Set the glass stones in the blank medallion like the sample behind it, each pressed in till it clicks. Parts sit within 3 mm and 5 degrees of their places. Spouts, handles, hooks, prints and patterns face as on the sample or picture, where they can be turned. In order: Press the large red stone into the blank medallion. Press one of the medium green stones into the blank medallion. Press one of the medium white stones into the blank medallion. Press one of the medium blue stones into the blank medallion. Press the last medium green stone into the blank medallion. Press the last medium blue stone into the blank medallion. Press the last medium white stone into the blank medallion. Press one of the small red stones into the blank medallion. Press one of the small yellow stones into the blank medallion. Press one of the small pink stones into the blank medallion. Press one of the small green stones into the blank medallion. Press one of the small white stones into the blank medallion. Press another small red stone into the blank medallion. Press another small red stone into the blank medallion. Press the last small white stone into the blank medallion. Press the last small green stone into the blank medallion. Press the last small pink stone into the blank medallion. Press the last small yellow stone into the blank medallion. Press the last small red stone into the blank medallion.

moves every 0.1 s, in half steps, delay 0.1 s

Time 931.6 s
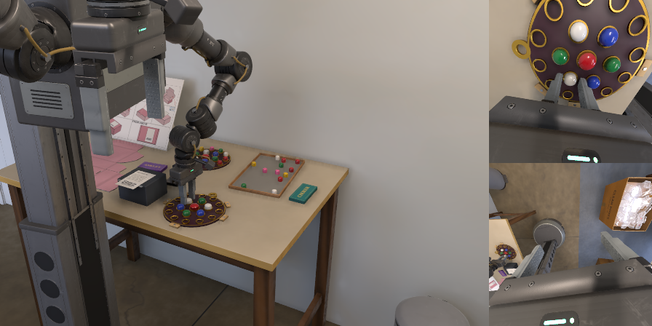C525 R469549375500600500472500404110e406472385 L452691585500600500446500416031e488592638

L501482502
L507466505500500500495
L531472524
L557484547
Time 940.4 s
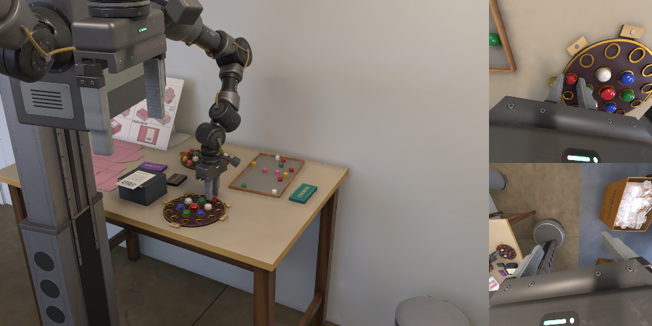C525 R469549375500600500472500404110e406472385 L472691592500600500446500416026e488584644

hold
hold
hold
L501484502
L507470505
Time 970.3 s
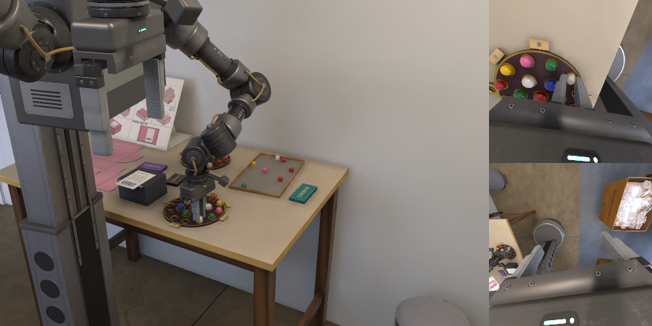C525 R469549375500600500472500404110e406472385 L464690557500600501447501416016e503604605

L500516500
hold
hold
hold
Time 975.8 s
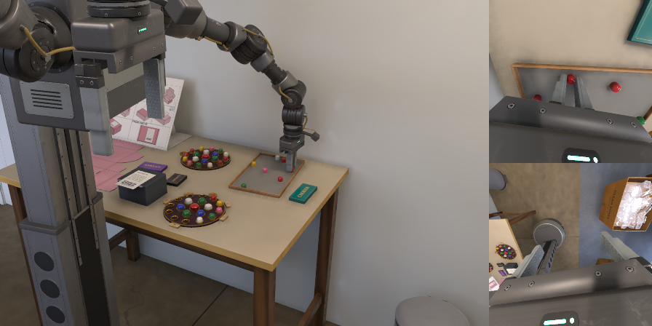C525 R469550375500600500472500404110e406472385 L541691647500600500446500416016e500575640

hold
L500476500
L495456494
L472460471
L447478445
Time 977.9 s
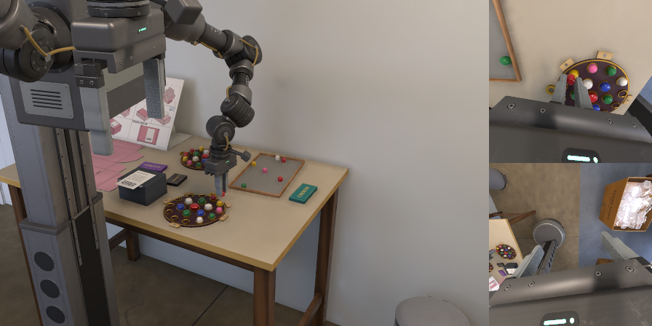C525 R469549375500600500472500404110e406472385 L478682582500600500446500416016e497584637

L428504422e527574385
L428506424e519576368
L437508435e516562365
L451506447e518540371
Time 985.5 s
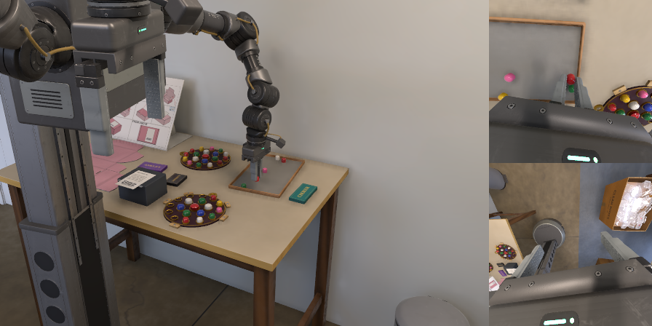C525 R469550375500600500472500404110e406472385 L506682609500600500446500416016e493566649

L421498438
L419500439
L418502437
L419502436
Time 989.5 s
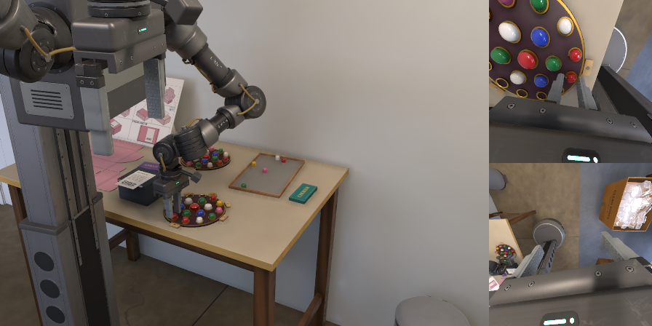C525 R469549375500600500472500404110e406472385 L444688562500600500447500415026e499611596

L545482561
L559492581
L565494586
L568494586
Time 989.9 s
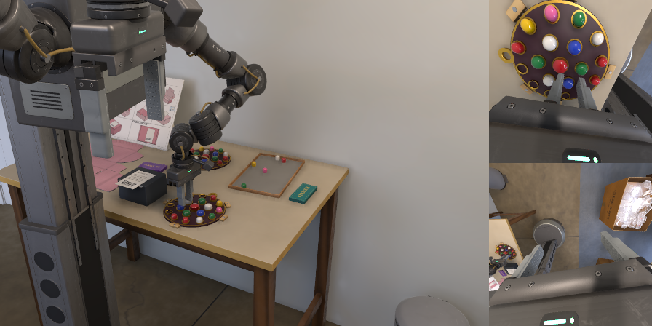C525 R469550374500600500472500404110e406472385 L454685575500600501447501415026e499599619

L571494587
L570496585
L568496586
L568498589e474428554
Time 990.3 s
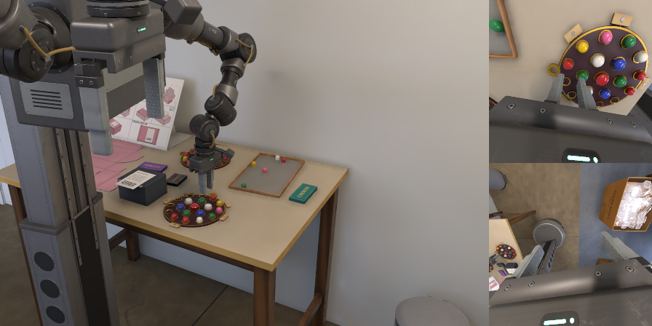C525 R469550374500600500472500404110e406472385 L469684594500600500447500415026e492580644

L566500591
L566500591
L565500589
L565498586
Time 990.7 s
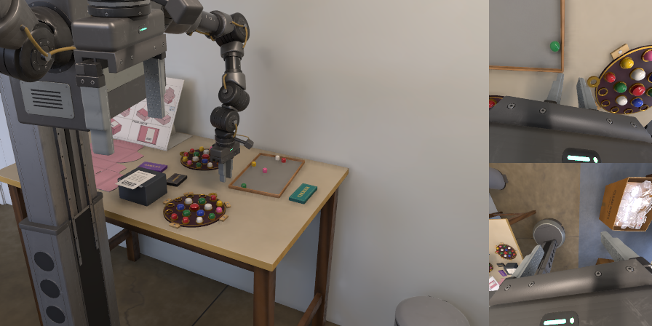C525 R469549375500600500472500404110e406472385 L484684614500600500447500415026e486566654

L565498586
L566500588
L568502589
L566504591
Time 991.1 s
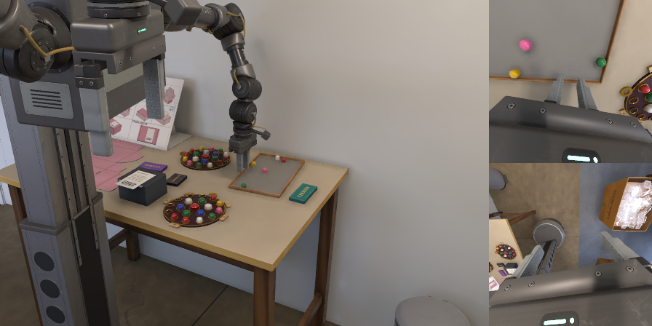C525 R469550375500600500472500404110e406472385 L498684633500600500447500415026e482559658

L566502588
L568502586
L565502586e528510483
L565504586
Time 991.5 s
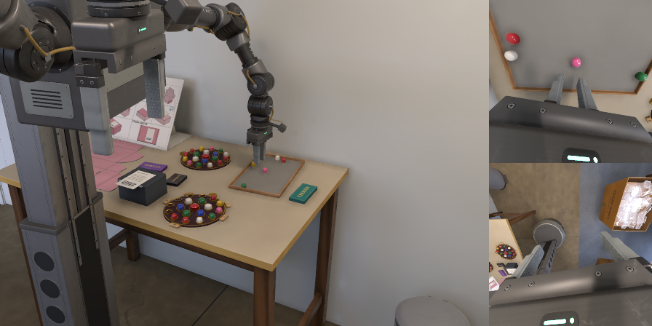C525 R469549375500600500472500404110e406472385 L513684652500600500447500415026e483559658

L566504588
L555506576
L545506561
L531506542
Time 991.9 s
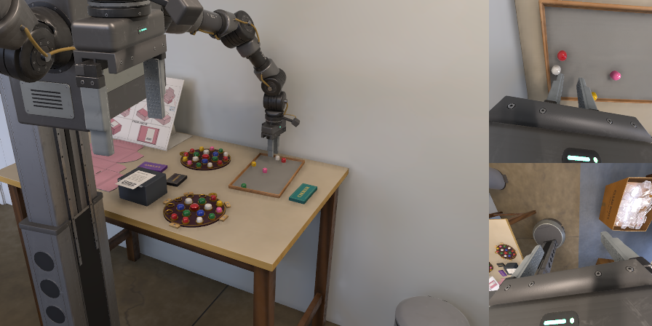C525 R469549375500600500472500404110e406472385 L526686669500600499447499415026e490565652

L517504522
L507502509
hold
hold
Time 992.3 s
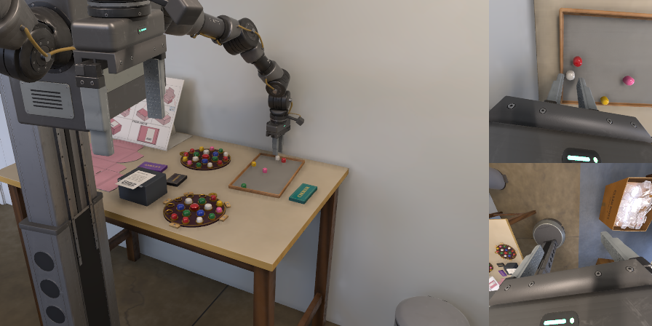C525 R469550375500600500472500404110e406472385 L530686674500600500447500415026e493570648

hold
L500514500
L499526498
L499522498
L500512500
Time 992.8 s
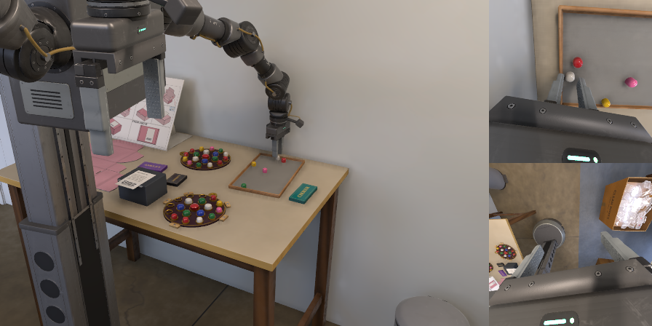C525 R469549375500600500472500404110e406472385 L529689674500600500447500415026e494573646

hold
hold
L500500500500500500474
L500500500
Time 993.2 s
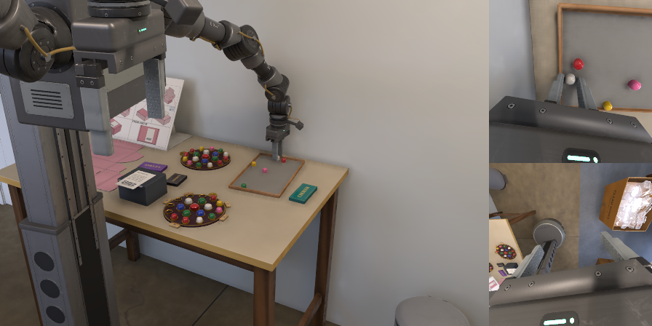C525 R469549375500600500472500404110e406472385 L529691674500600500447500415026e494574645

hold
hold
hold
hold
L500476500
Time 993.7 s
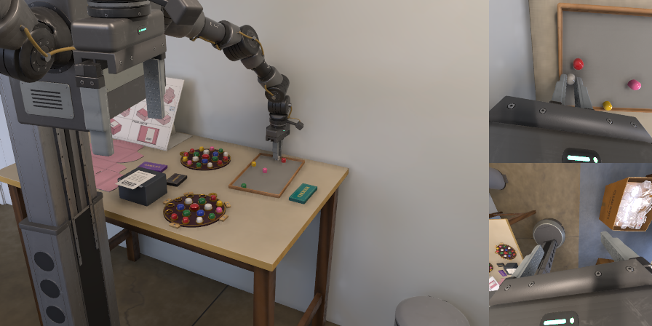C525 R469550375500600500472500404110e406472385 L529691674500600500447500415016e494574645

L495456494
L472460471
L450476443
L435488427
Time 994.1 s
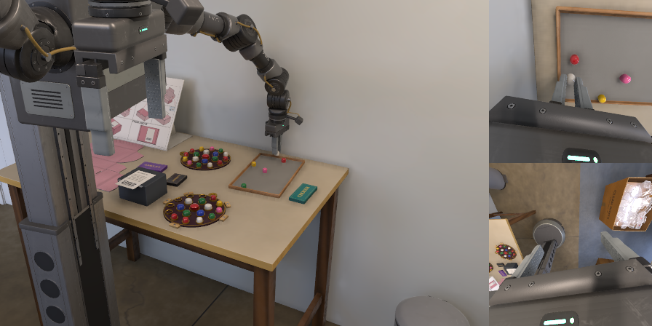C525 R469550375500600500472500404110e406472385 L527685671500600500447500415016e491565651

L430494420
L430496418
L429496416
L429498416
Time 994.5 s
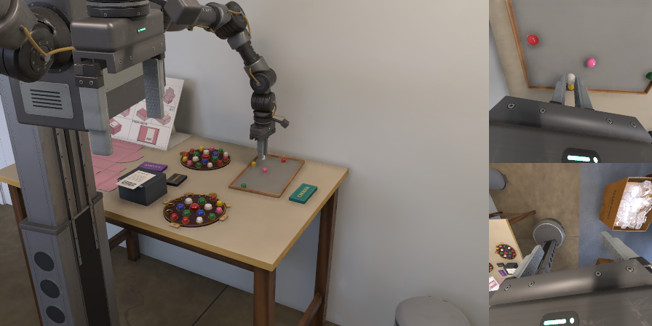C525 R469549375500600500472500404110e406472385 L512682654500600501447501415016e483558658

L427498417
L429498419
L429500419
L430500418e509514493
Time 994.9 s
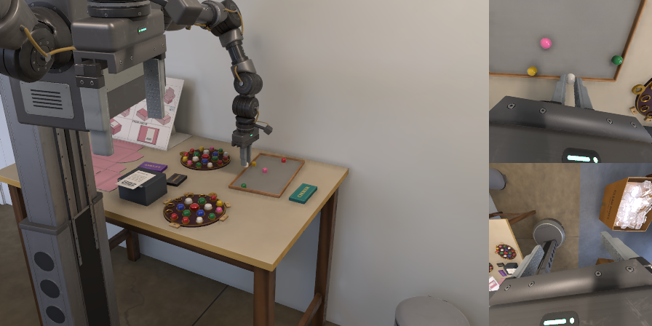C525 R469549375500600500472500404110e406472385 L497682636500600500447501415016e479557660

L430500418e516520488
L430500418
L429502419
L429502419
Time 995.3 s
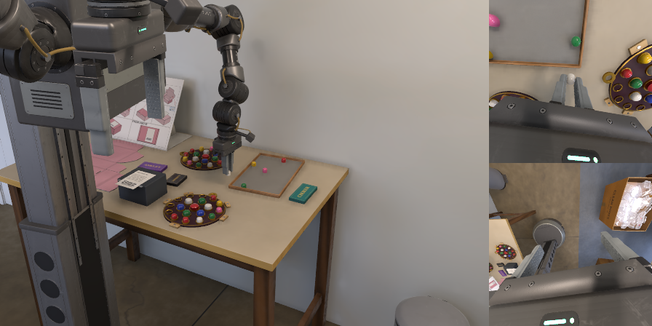C525 R469549375500600500472500404110e406472385 L481682619500600500447500415016e482561658

L429502419
L429502419
L429502419
L431502419e522576444
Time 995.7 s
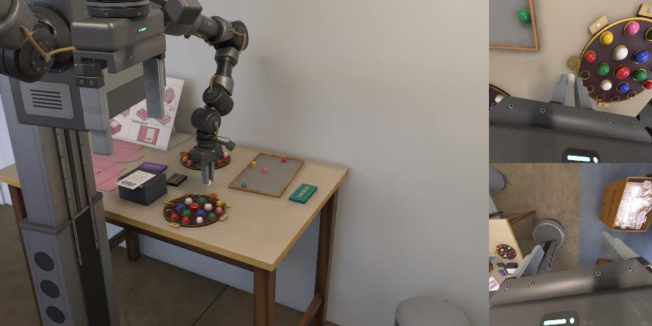C525 R469549375500600500472500404110e406472385 L465682601500600500447500415016e486573652

L430504418e524582433
L431504419
L429504423
L447506442e521574404
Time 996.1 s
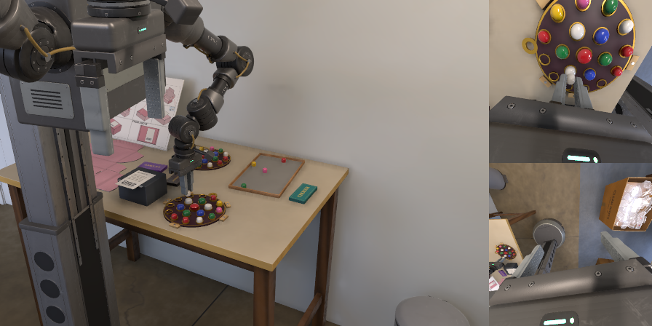C525 R469549375500600500472500404110e406472385 L450683583500600500447500415016e490591638

L468506462e522554414
L473506473e513552413
L478506479501500502500e504554411
L486506486e497546421
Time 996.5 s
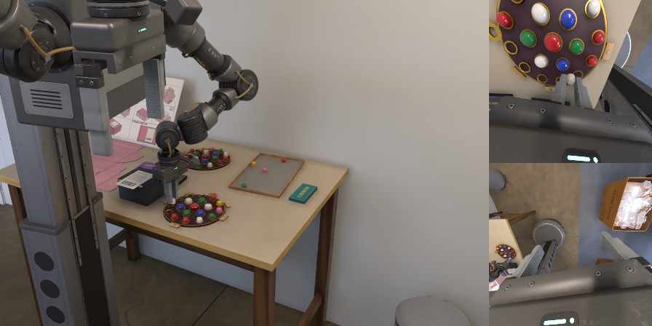C525 R469550375500600500472500404110e406472385 L441683573500600499447500415016e493605618

L492506493e494532447
L496506498e496516472
hold
hold
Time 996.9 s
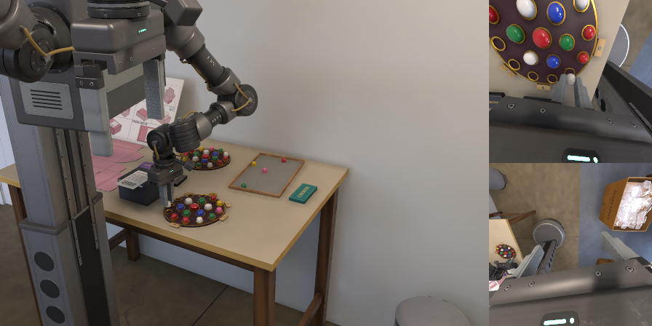C525 R469550374500600500472500404110e406472385 L438684570500600500447500415016e492612606

hold
hold
L496510501e500484536
L498520501e502472554
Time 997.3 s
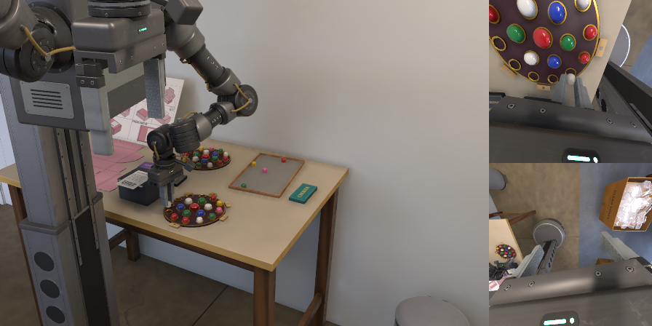C525 R469549375500600500472500404110e406472385 L438684570500600500447500415016e492612606

L503522500e508474539
L503520498e511484517
L502518496e507492505
L500516497e502496503
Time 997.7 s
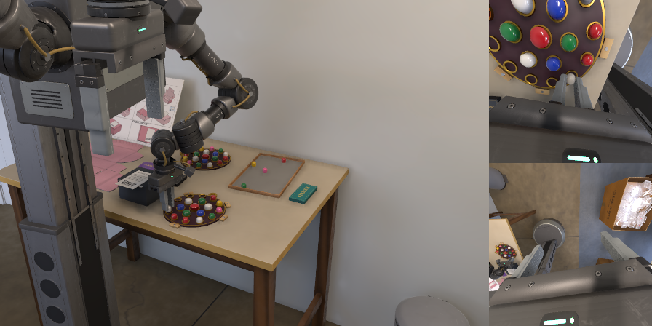C525 R469549375500600500472500404110e406472385 L438689571500600500447500415016e493608614

L500522497e500500500
L498518501e500502500
Le500504497
hold
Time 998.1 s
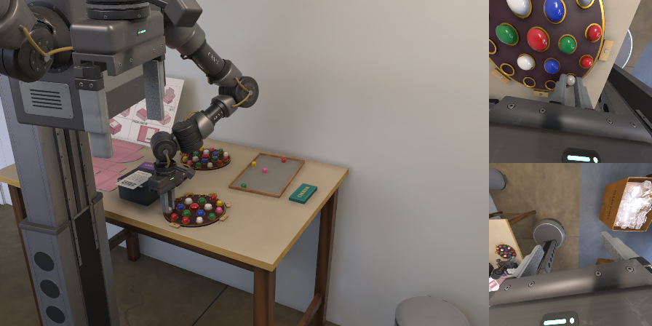C525 R469550374500600500472500404110e406472385 L439690570500600500447500416016e493607615

hold
L498508501
L498500501500500500510
hold
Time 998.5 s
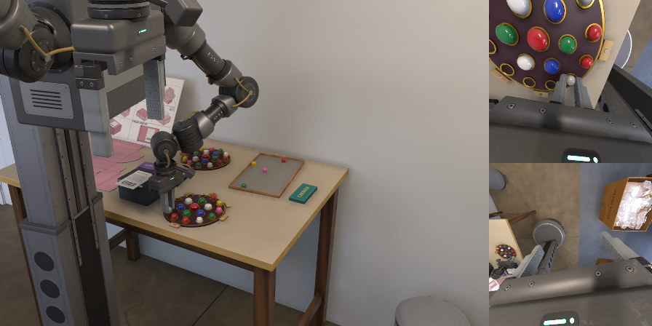C525 R469550374500600500472500404110e406472385 L439690570500600500447500415016e493607615

hold
L500500500
hold
hold
